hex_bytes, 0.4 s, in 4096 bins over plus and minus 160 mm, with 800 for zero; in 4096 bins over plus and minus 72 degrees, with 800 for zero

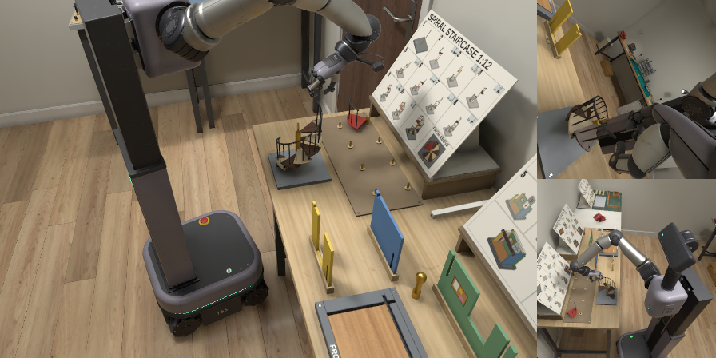R 105 632 1028, -23 97 9, -85 -16 -50, 12, tips 14 22 90, 14 57 92, 5 36 62, -9 34 55. Base. Camera 856, -3 67 74, 100 5 0

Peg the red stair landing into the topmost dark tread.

7D46B17CF757806562D87800800800800800800800800800800800800800800800
